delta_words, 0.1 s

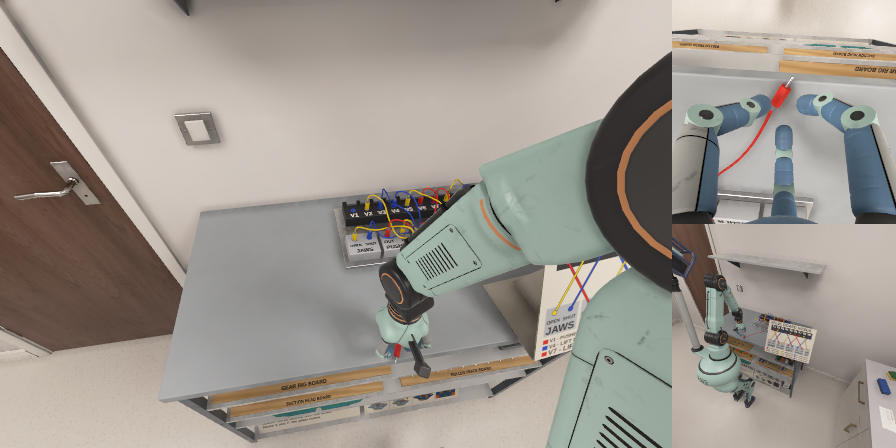R 129 617 229, 7 100 -1, -95 7 32, 28, tips 0 -22 146, 19 11 147, -19 11 147. Base. Camera 1523, 0 74 68, 100 0 0

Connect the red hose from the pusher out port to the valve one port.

R right 1 down 9 tipaway 0 close 7t500504499i494497498m506497498
